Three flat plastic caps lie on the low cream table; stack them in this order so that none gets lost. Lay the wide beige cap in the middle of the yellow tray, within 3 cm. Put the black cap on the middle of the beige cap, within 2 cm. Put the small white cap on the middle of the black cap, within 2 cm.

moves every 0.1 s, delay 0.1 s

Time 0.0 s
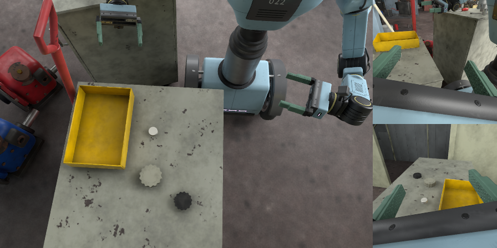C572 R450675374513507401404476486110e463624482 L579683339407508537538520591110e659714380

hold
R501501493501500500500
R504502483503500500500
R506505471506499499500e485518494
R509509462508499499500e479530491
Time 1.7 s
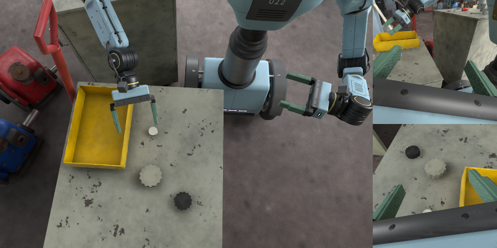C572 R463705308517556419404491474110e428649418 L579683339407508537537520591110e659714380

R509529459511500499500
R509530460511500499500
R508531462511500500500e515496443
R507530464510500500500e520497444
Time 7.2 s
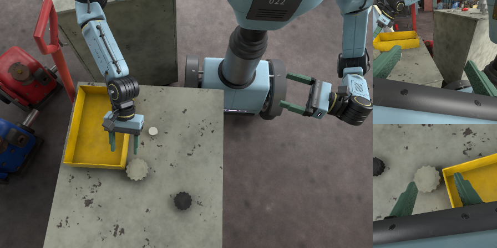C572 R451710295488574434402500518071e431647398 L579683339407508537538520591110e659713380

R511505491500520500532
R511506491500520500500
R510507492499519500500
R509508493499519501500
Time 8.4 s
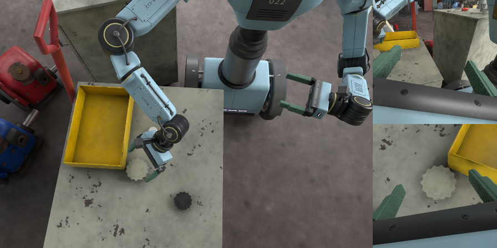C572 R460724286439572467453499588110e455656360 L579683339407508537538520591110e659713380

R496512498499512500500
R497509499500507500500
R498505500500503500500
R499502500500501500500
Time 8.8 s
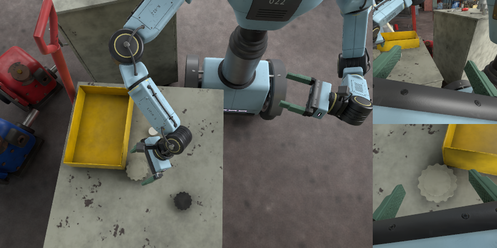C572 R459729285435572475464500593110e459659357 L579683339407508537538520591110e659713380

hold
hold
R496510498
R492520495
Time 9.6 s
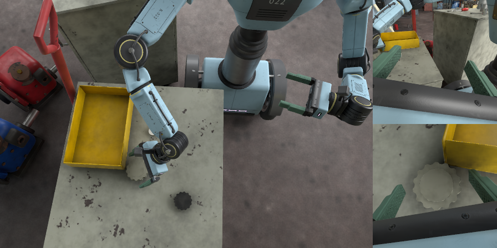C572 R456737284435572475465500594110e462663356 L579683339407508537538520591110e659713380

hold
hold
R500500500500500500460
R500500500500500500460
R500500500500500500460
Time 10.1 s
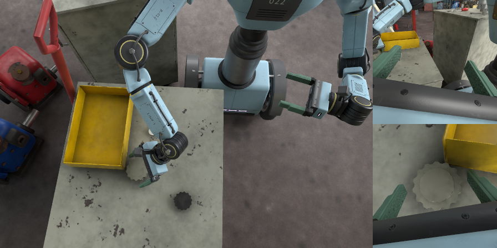C572 R456737284435572475464500593098e462663356 L579683339407508537538520591110e659713380

R500500500500500500460
R500500500500500500460
R500500500500500500490
R500500500500500500490
R500500500500500500490
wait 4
R501488499500497500500
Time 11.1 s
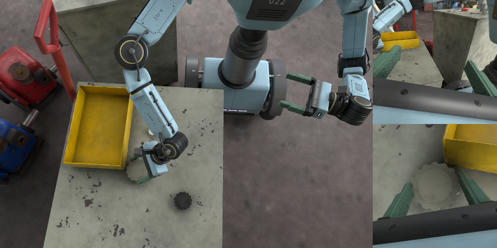C572 R456737284435572475464500593077e462663356 L579683339407508537538520591110e659713380

R502475497500493500500
R500462498500489500500
R498455501500486500500e475471517
R492451508500484500500
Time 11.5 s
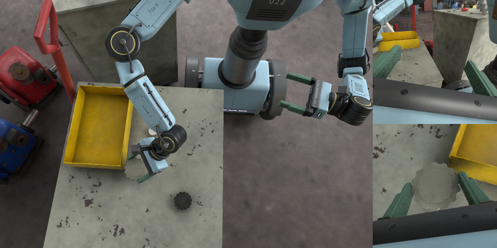C572 R456722283440572466451500587077e454654361 L579683339407508537538520591110e659713380

R485453516500483500500
R476463525500482500500
R471473532500482500500
R468485536500482500500
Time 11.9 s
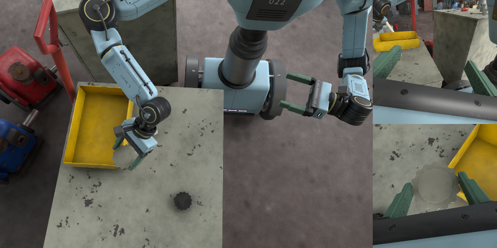C572 R447705293451572451429500571077e438646382 L579683339407508537538520591110e659714380

R466495538500482500500
R466505538500482500500
R466511538500482500500
R468519537500482500500
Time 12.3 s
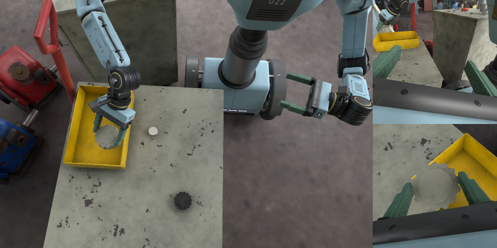C572 R433706309466572439413500549077e429648411 L579683339407508537538520590110e659714380

R470526535500482500500
R476533528500483500500
R482537523500485500500
R489533514500489500500
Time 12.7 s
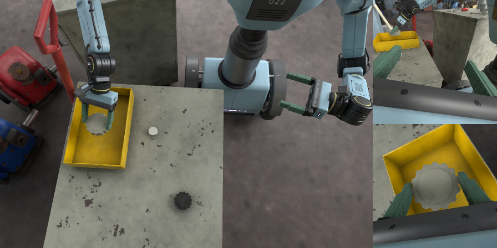C572 R422720322482572433403500526077e429649426 L579683339407508537538520591110e659714380

R495525507500493500500
R499514502
hold
hold
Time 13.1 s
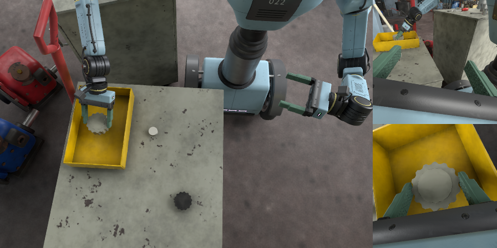C572 R421727324486572432402500520077e429649426 L579683339407508537538520591110e659714380

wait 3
R501500499
hold
R500500499
hold
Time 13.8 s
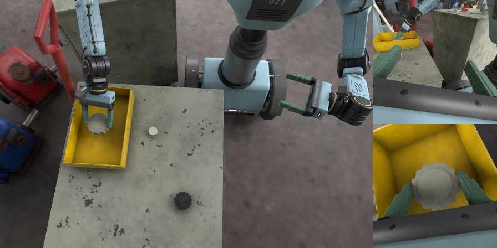C572 R421727324486572432402500520077e429649425 L579683339407508537538520591110e659714380

hold
R502509500
R503518499
R503520499
R502518500
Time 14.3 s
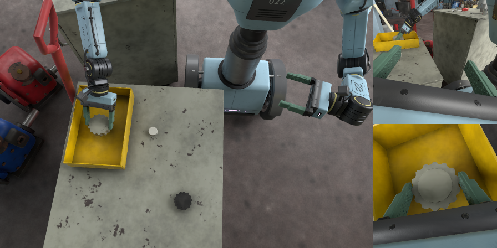C572 R421731323486572432402500520077e429650421 L579683339407508537538520591110e659714380

R501513500
R500508500
R500503500
hold
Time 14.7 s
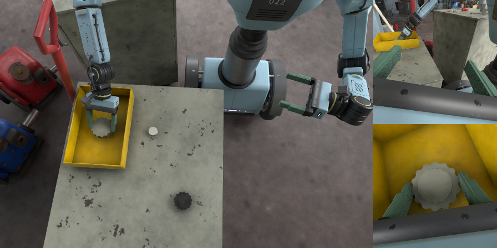C572 R422736323486571432402500520077e429650419 L579683340407508537538520591110e659713380

hold
R500502501501500500521
R500501501
R499498499
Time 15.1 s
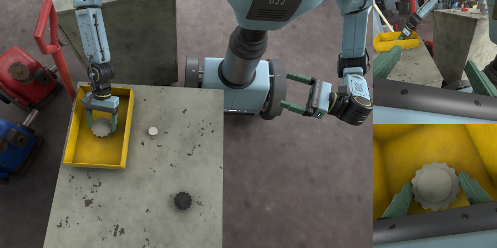C572 R422736323486572432402500520094e429650419 L579683339407508537538520591110e659714380

hold
hold
hold
hold
hold
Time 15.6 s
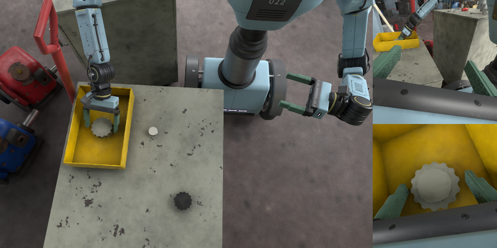C572 R422736323486572432402500520098e429650419 L579683339407508537538520591110e659714380

hold
hold
R500500501
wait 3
R501489500
R503475498499500500500
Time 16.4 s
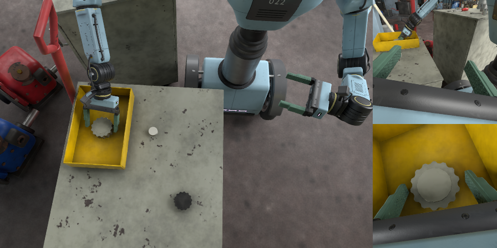C572 R422735323486572432402500520098e429650421 L579683339407508537538520591110e659714380

R508463495
R514458490499500500500
R524458484499500500500
R532461480499500500496
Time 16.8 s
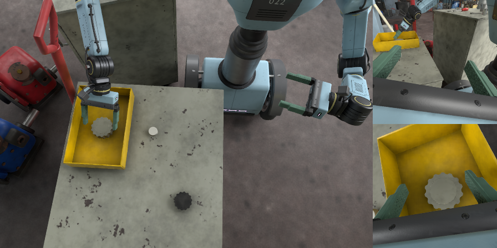C572 R426719320486571431402500520098e429648425 L579683339407508537538520591110e659714380

R538468475498500500500
R542475472
R544481470499500501500
R545487470499500501500
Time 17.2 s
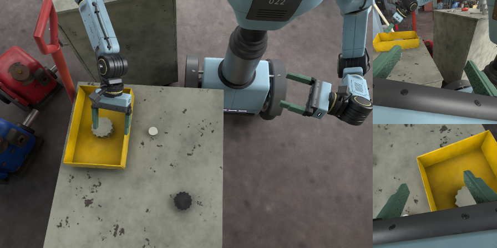C572 R441707311486570430402500520094e428648418 L579683339407508537538520590110e659714380

R546492469498500500500e506498453
R546496468e509496451
R545500467498500500500
R544504467
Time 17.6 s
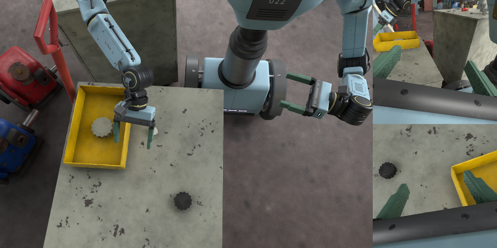C572 R463703296485568428402500520094e433648393 L579684339407508537538520591110e659713380

R544507467499499501500
R544511467499499501500
R542515466498500500500
R540519466
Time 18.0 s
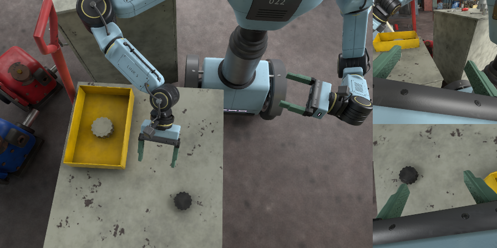C572 R482707281485567427402500520094e444651372 L579683339407508537538520591110e659713380

R537523466498500500500
R534527466e537514464
R527532468
R520534471499500500500
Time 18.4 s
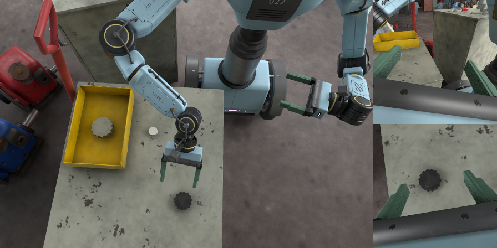C572 R498717266485565426402500520094e460657356 L579683339407508537538520591110e659714380

R510531479
R503524487499499500500
R499513493
R499505498
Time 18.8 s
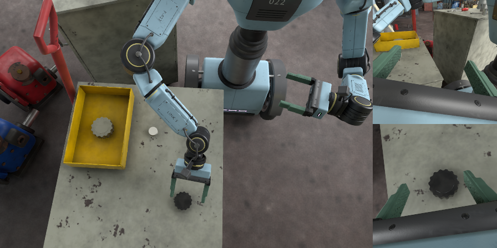C572 R502729258485565425402500520094e468664352 L579683339407508537538520591110e659714380

hold
hold
R493510497
R488519494
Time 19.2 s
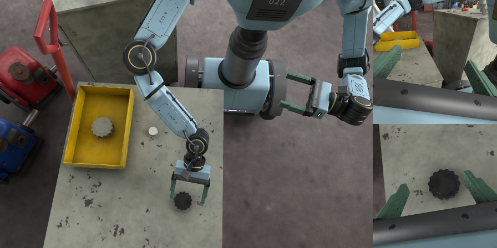C572 R501731257485564425402500520094e468665353 L579683339407508537538520591110e659714380

R490520494
R496515495
R500508497
hold
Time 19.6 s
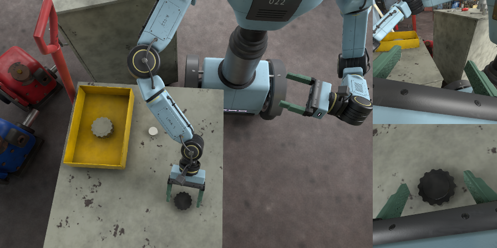C572 R498738255485564425402500520094e470669352 L579683339407508537538520591110e659714380

R500500500
hold
R500500500500500500460
R500500500500500500460
R500500500500500500460
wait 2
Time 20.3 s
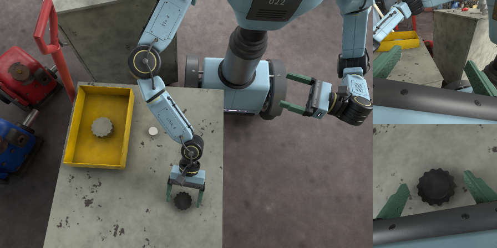C572 R498738255485564425402500520086e470669352 L579683339407508537538520591110e659714380

R500500500500500500460
R500500500500500500460
R500500500500500500490
R500500500500500500490
R500500500500500500490
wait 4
R497490503500501500500
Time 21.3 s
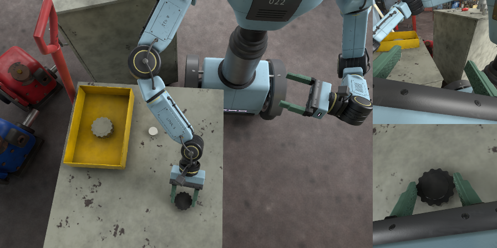C572 R498738255485564425402500520062e470669352 L579683339407508537538520591110e659714380

R492480507
R482473515500501500500
R474473523500502500500
R468475528
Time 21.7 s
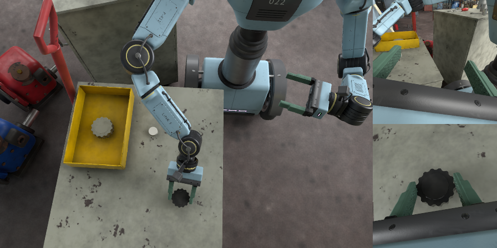C572 R494731259484564425402500521062e464664355 L579683339407508537538520591110e659714380

R465477531500502500500
R462480533500502500500
R461483533500502500500
R460486534500502500500
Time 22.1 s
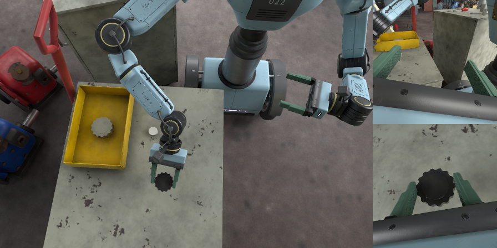C572 R480721272482564425403500524062e448657368 L579683339407508537538520591110e659714380

R460487534500502500500
R461489534500502500500
R461491535500502500500
R460493535500502501500
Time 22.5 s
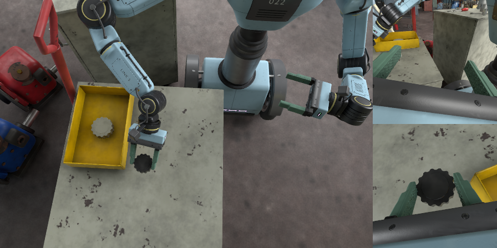C572 R461715289480564426404501527062e434652391 L579683339407508537538520591110e659714380

R460494534500502500500
R460495534501502500500
R460497535500502500500
R460500535500502500500
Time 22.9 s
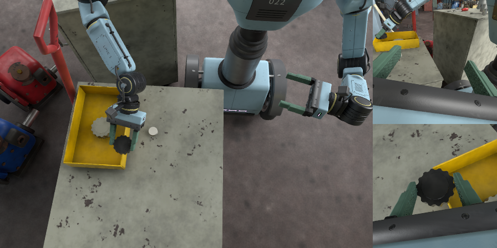C572 R443712304477564427404500529062e429650411 L579683339407508537538520591110e659714380

R460504535500502500500
R463509532500502500500
R467515530500502500500
R478518520500502500500
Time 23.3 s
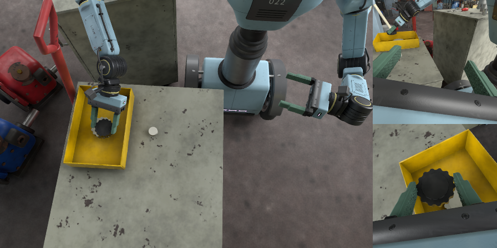C572 R427715318475564427405500532062e429648426 L579683339407508537538520591110e659714380

R488519511
R495512504
hold
R500501500
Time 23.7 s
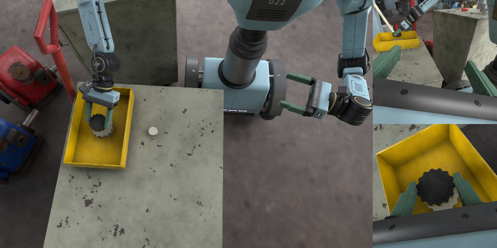C572 R422721323474564427406500533062e429648426 L579683339407508537538520591110e659714380

hold
R500500500
R500501500
R500508500
